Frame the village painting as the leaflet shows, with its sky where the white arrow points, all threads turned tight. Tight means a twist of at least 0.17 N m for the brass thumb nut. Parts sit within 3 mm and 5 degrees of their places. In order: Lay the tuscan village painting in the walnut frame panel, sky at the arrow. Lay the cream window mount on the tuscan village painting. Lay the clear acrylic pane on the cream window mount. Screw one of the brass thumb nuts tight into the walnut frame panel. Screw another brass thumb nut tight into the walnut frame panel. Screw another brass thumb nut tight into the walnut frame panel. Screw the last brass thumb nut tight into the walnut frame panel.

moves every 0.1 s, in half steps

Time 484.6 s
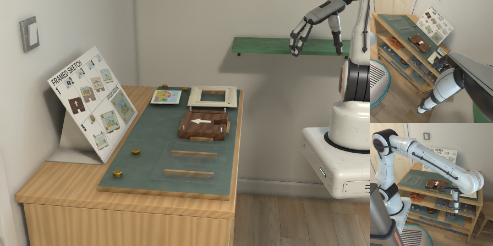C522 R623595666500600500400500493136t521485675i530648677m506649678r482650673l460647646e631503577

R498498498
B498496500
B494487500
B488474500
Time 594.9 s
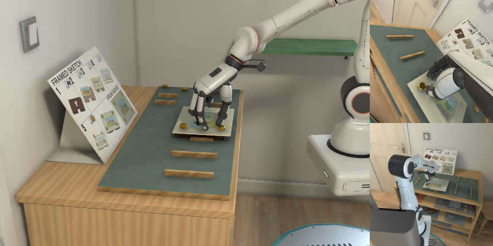C522 R525638598499600500406499466029t519543676i534593678m509593678r486557594l470556585e644526596

R535502476t503496500
R531506484t506498500
R522506495t506500500
hold
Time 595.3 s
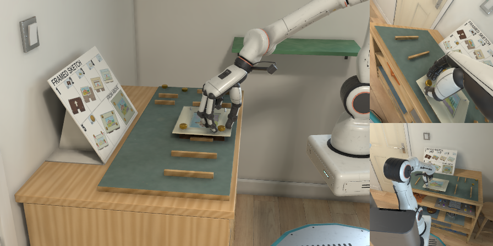C522 R531638595499600501406499466032t522540676i534593678m509593678r486557594l470556585e651527595

hold
hold
R504502500t499503500i500495500m500495500
R506502502
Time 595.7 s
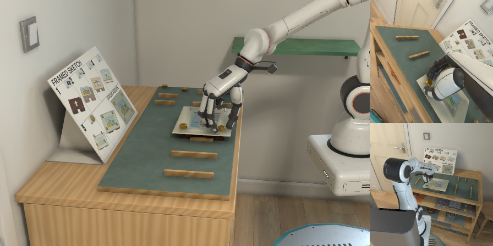C522 R531638595499600500406499466030t522541676i534593678m509592678r486557594l470556585e651527595

Rt499504500i500494500m500495500
Rt499503500i500494500m500495500
Rt499503500i500494500m499500500
R500502500500502500500t499504501i500494500
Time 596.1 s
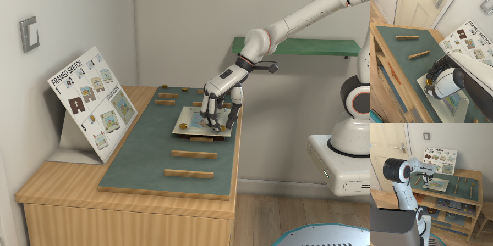C522 R532638595499600500406499466021t522544676i534587679m509588678r486557594l470556585e652527595

R502502500500516498500t500504500i500499499
R504504500500530498500t500504500
R504504500500534500500t501506500m501500500
R502502498500532500500t501506499i499495499m500497499r500500499
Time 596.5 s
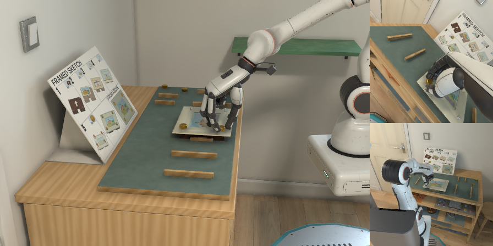C522 R532638595500600500401500483017t520549677i534586678m508589678r486557594l470556585e655527595

R500502498502530500500t503516495i498488497m500492497r500501496l501500497
R500502500502528500500t505525490i497483495m499486494r500500496l501500496
R500502500502528502500t505528488i496483494m499485493r500500496l501501496
R500502500500528502500t506528489i496483494m499484494r500500496l501501496
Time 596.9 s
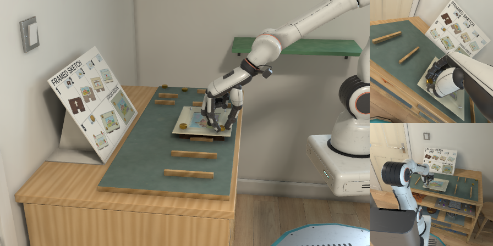C522 R532638595500600500400500505012t518552676i535583678m508588677r486557590l470556581e658528596

R500502502500530500500r500501496
R500502502502532498500t509528490m500484494r500501496l501501497
R500502502502534498500r500501496l500501497
R502502502502538500500
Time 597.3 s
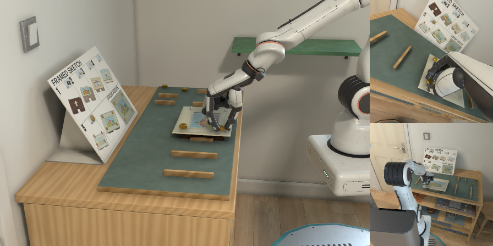C522 R532638594500600500404500528012t517552676i534582678m508588678r486558585l470558577e657528598

R502502502502538500500t509528489r500501496l500501497
R502502502500538500500
R500502504500540500500m499484493r500501497l500501497
R502502504500540498500r499502498
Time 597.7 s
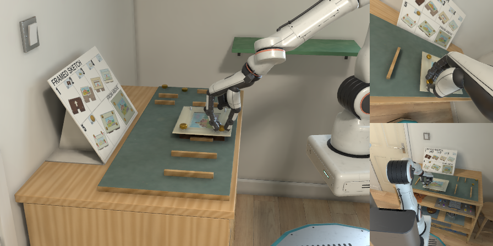C522 R532638594499600500416499554012t517552676i535582678m509588678r486559581l469559574e653527599

R502502502502540498500
R502502502502538498500
R502502502500538498500t512528489r500502499
R502502504500540498500
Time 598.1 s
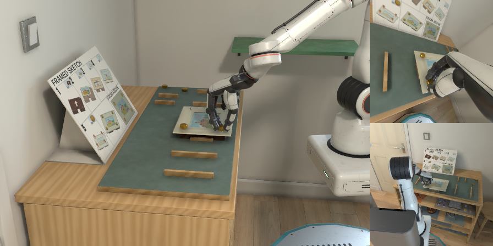C522 R532638594499600500434499575011t516552675i534581677m508589678r486560580l469559573e646526598

R504502504500540498500
R504504502500540498500
R504504504500540498500
R506504504500540496500t506527490i497488496m500481492
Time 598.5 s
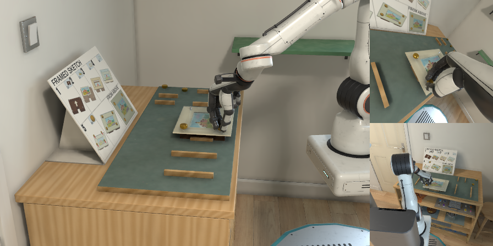C522 R531638594498600500458499591007t527555675i534578677m508590678r486561580l469559573e638526595

R510504505500542496500t500523491i497490496m500480491
R512506503500534496500t495519492i497490496m500484493
R512506503500518496500
hold
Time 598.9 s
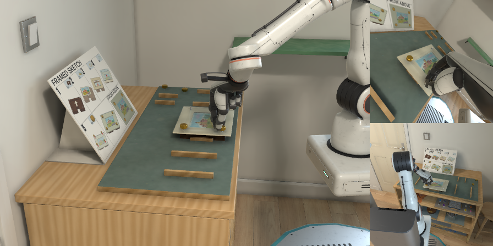C522 R530638594498600501479499598001t530560673i533577676m509589678r486561580l469559573e631527593

hold
R514504503t495518492i498491496r499500500
R514500503500500498500t494505498i500499499m499491496r500499502l501498503
R512494503500488498500t492488502i501510501m500500499r500498506l501498504
R512492503500472498500t492479504i501515502m500504500r500497508l501498508
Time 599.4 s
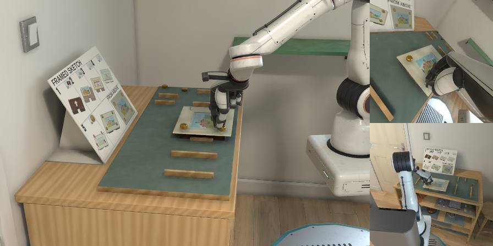C522 R531637594499600501475499597001t529560673i533579676m509587677r486560582l469557575e633527593

R508494502500462498500t491477504i501515502m500507501l500498506
R502494502500460498500t496483502r500500503l500499503
R500498500500462500500t499495500i500503500m500502500r500500503l500500502
R502504500498462500500t501501500i499500500r500500503l501500502
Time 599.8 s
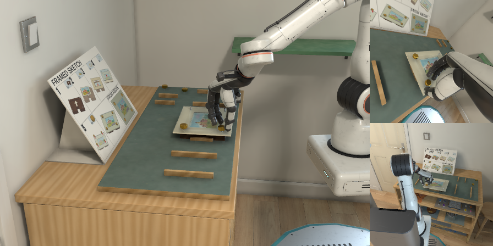C522 R532636594500600501448499585036t520537677i534594678m509594678r486559589l469556581e642526596

R502508500498460500500
R502508502500464502500i500499500r500500503l501500502
R502504500500478502500l501500502
Rr500499502
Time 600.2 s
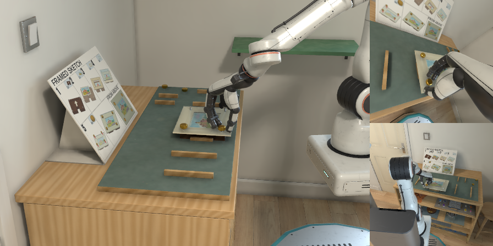C522 R532638594500600501428500570032t521540677i534593678m509594678r486558592l470556583e648526598

hold
Rr500499501
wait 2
R500500502
R500502502
hold
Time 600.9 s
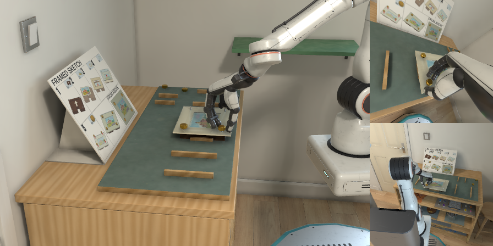C522 R532638595500600500428499570032t521540677i534593678m509594678r486557594l470556584e648526598

hold
hold
R502502500t500506500i500494500m500495500
R504506500
Rt500506500i500494500m500495500
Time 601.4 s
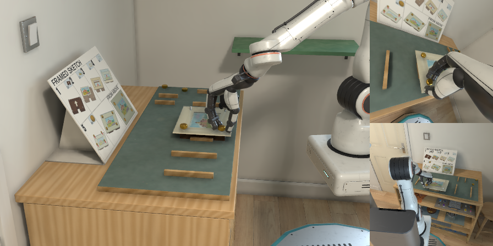C522 R532638594500600500428499570025t521543677i534588678m509590678r486557594l470556584e648526598

Rt500507500i500494500m500499500
Rt500507499i500498499m500500499
R502504502500502500500t500507499
R502504502500516500500t500507499
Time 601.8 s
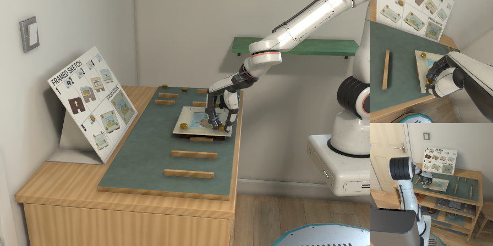C522 R532638594500600500429500570019t521548677i534587678m509590678r486557594l470556584e648526598

R500504500502532500500
R500504500502538500500t501503499i499498500m500499500
R500504502500538500500t503511496i498494498m500494498r500500497l500500498
R500504502500538500500t504519493i498489497m500490497r500500496l501500496
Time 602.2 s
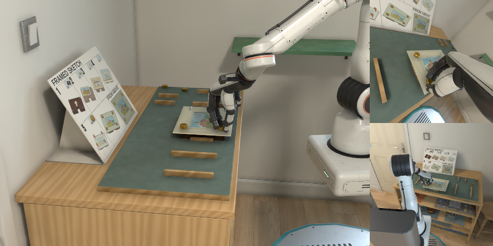C522 R532638594499600500452500587015t520551676i534586678m509589677r486557592l470556583e641526596

R500504502502538498500t504522492i498488496m499490496r500500496
R502502502502540498500r500500496l501501496
R502502502500540500500t505521493r500500496l501501496
R502502502500540500500t507520493m500490496r500501496
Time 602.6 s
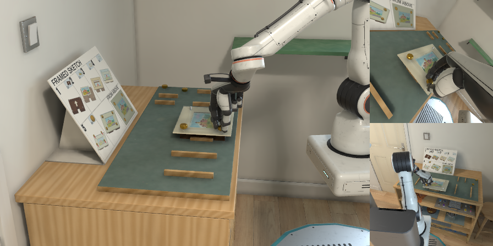C522 R531638594499600500478499598013t517553675i534585677m508589677r486557587l470557578e632527593

R504502502500540498500r500501496l500501497
R504502502500540498500t509520493r500501496l500501497
R504502504500540498500
R504502502500542498500t511520494r499501497l500501497
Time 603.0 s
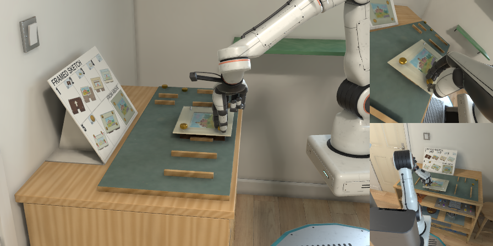C522 R531638594499600501507499600012t515553675i535583677m509589677r486558583l470558575e623528590

R506502502498542498500
R506504502498540498500t514520493m499488495r499502498
R508504502500538498500t508520493r500502498l500501499
R510504501500526498500
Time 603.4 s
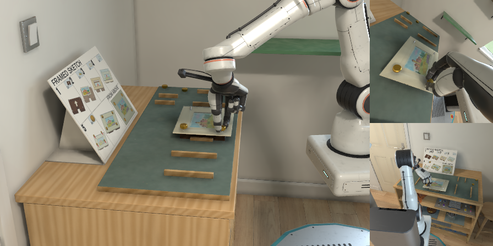C522 R530638594499600501533499595011t524554676i534581677m508591678r486560580l469559573e615531588

R512504501t503520493m500486495r500502499
hold
hold
R510500501t502515495i498495498m499490496
R510496499t500505499i499498500m500497499
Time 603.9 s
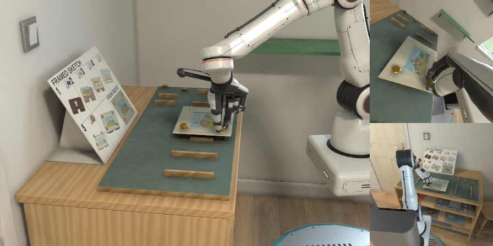C522 R530638594499600501534499594011t524553676i534582677m509590678r486561580l469560572e614531588

R510494499t500499500i500501500m500501500r500499500
R510492501m500502500
R506478504t500499499i500500499m500503500
R499466512500500500500t499499499i499500499m500503500
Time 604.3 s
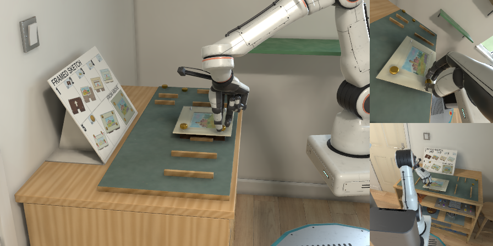C522 R531636595500600501535499594016t524550676i535584677m509592678r486560580l469560572e615531589

R488466537500492500500t499493500i500505500m500506500r500500502l500499502
R477478563500484500500t498490501i500507501r500499502l500500504
R467488584500478500500i500507501m500502500r500498508l500499505
R463496594500474500500t498495500m500498500r500498506l501497508
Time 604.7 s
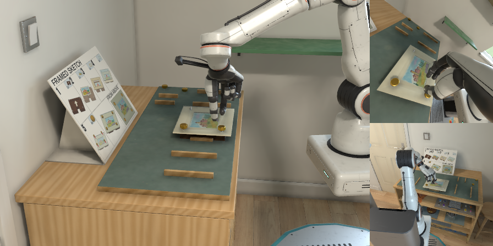C522 R527631606500600500525500597031t523542677i534591677m509597678r486559583l468559576e618530592

R463498598500472500500m500496500
R463498598502472502500i499501500r500500503l501499503
R463498596502472502500r500500503l501500503
R463498596502472502500
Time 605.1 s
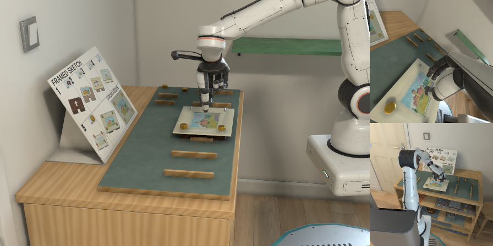C522 R518631627501600499504501600032t521540676i534593678m509593677r486558589l469556582e618530596

R461498598502474504500r500500503
R463498596502474504500r500500503l500499501
R463498596504472504500
R461496596504472504500
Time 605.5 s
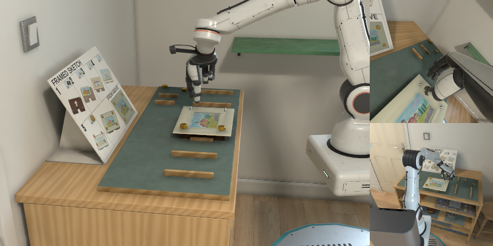C522 R511631646501600499486501599032t521540676i533593678m509593677r486558592l470556584e615531601

R461498598502474504500
R463498596502474504500
R463498596502472504500
R463496596502472504500
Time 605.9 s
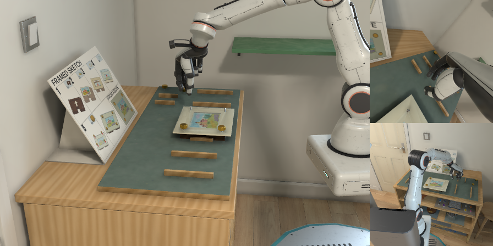C522 R501631670501600499463501593032t521540676i533593678m509593677r486558593l469555584e610533608

R461496598504474504500
R461496596504474504500
R461498598502474504500
R463498600502474504500
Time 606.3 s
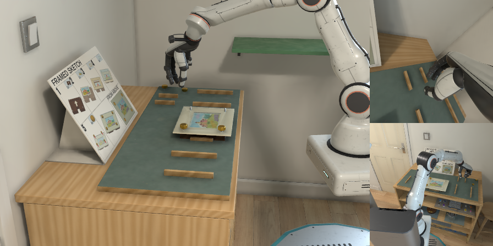C522 R492631691501600500445501583032t521540676i533593678m509593677r486558593l469555584e602539619

R463498596502474504500
R461496598502472504500
R463496596502472504500
R463500596502474504500
